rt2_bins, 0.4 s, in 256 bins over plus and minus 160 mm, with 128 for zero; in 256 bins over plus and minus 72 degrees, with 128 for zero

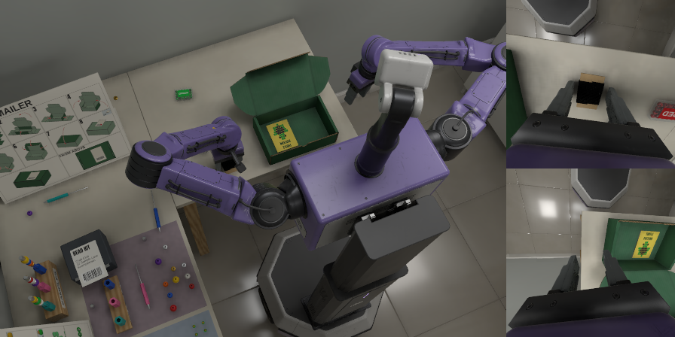R 368 -180 954, 0 14 -99, -25 96 14, 45. L 360 249 813, -1 0 -100, 5 100 0, 59. Base. Camera -304 433 2321, 37 -15 -91, -37 -93 0

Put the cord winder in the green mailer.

0 128 128 128 128 128 128 132 128 128 127 128 128 128 96 128 128 128
